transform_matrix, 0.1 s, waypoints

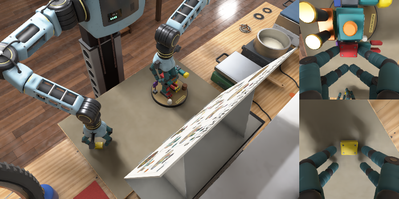R 404 -373 897, 0 0 -100, -64 -76 0, 44, tips 19 -30 131, 19 30 131, -19 30 131, -19 -30 131. L 411 -32 1034, -3 0 -100, 100 5 -3, 31, tips 19 22 130, 19 -25 131, -19 -8 126, -19 8 126. Base. Camera 853 -526 1796, -42 40 -81, 67 74 2
right matrix: 0.764 -0.645 -0.001 0.404 -0.645 -0.764 0.004 -0.373 -0.004 -0.002 -1.000 0.897; gripper: 0.044; thumb: 0.019 -0.030 0.131; index: 0.019 0.030 0.131; middle: -0.019 0.030 0.131; ring: -0.019 -0.030 0.131
left matrix: -0.047 0.998 -0.030 0.411 0.999 0.047 -0.003 -0.032 -0.001 -0.030 -1.000 1.034; gripper: 0.031; thumb: 0.019 0.022 0.130; index: 0.019 -0.025 0.131; middle: -0.019 -0.008 0.126; ring: -0.019 0.008 0.126
base: 0.000 0.000 0.000

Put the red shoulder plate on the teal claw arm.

right matrix: 0.764 -0.645 0.001 0.404 -0.645 -0.764 0.004 -0.373 -0.002 -0.004 -1.000 0.892; gripper: 0.045; thumb: 0.019 -0.031 0.131; middle: -0.019 0.031 0.131
left matrix: -0.047 0.998 -0.030 0.411 0.999 0.047 -0.003 -0.032 -0.001 -0.030 -1.000 1.038; gripper: 0.044; thumb: 0.019 0.030 0.131; index: 0.019 -0.030 0.131; middle: -0.019 -0.026 0.130; ring: -0.019 0.026 0.130
base: 0.000 0.000 0.001
